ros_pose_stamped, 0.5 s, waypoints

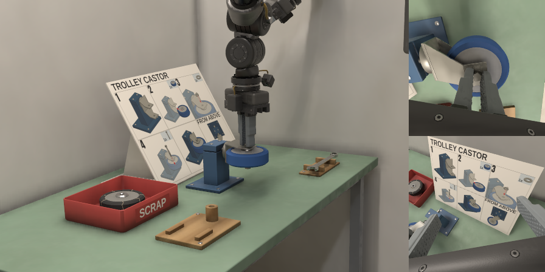R 604 -263 369, 66 40 -63, 54 -84 5, 110. L 504 13 131, 0 0 -100, -88 48 0, 12. Base. Camera -53 1321 472, 44 -87 -22, -89 -45 -4
right_pose: {position: {x: 0.6042, y: -0.2628, z: 0.3686}, orientation: {x: -0.863, y: -0.267, z: -0.416, w: 0.100}}
right_gripper: {position: 0.1100}
left_pose: {position: {x: 0.5036, y: 0.0130, z: 0.1307}, orientation: {x: -0.509, y: 0.861, z: -0.001, w: 0.001}}
left_gripper: {position: 0.0118}
base: {forward: 0.0000, left: 0.0000, turn_left: 0.000}

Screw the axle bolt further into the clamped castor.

right_pose: {position: {x: 0.6041, y: -0.2624, z: 0.3688}, orientation: {x: -0.863, y: -0.267, z: -0.417, w: 0.100}}
left_pose: {position: {x: 0.5026, y: 0.0137, z: 0.1295}, orientation: {x: -0.510, y: 0.860, z: 0.000, w: 0.001}}
left_gripper: {position: 0.0398}
base: {forward: 0.0002, left: 0.0000, turn_left: 0.000}
